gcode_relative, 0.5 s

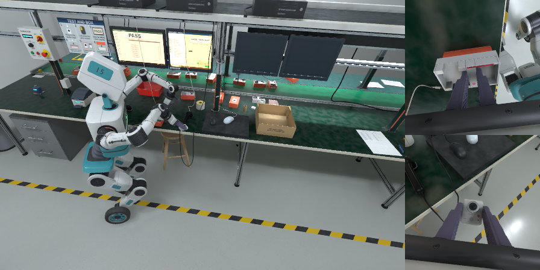R 535 -86 923, 61 22 -76, 33 -94 0, 44. L 401 223 857, -41 15 -90, -34 -94 0, 18. Base. Camera 386 -1268 1838, 19 74 -64, 98 -22 3

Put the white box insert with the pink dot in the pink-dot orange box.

T1 G91 G1 X0.0 Y0.0 Z0.0 A0.0 B0.0 C0.0 S33.9
T2 G91 G1 X-29.5 Y12.1 Z-8.5 A-3.4 B-3.1 C0.2 S9.7
